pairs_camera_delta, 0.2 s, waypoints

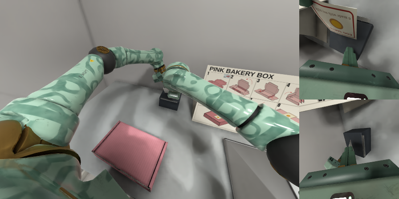R 139 -48 517, 26 11 96, -25 97 -4, 0. L 117 -67 640, 41 79 46, -84 13 53, 0. Base. Head 38 40. Camera 453, 0 -76 -65

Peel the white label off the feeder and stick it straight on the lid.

R: position x=-3 y=-11 z=-20 rotation rx=-0.2 ry=-0.1 rz=-0.6 grip=+1 | L: position x=+2 y=-27 z=-22 rotation rx=+0.8 ry=+0.0 rz=+0.4 grip=+40 | base forward=+0 left=+0 turn_left=+0.0 | head pan=-0.1 tilt=+0.0
